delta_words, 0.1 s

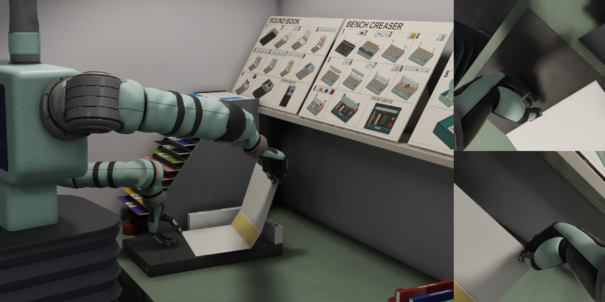R 130 464 1852, 9 97 21, 93 -16 34, 0, tips 15 36 104, 17 45 105, 6 44 104. L -138 621 1867, 73 59 35, 53 -81 26, 12, tips 13 -27 105, 18 -52 105, 3 -52 106. Base. Camera 1507, 0 20 98, 100 0 0

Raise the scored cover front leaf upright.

R up 6 away 29 tipaway 3 ccw 4 tipright 7t501526485i498478488m498491494 L right 4 down 7 away 2 tipaway 0 close 1i500501500m500500500 B500500500
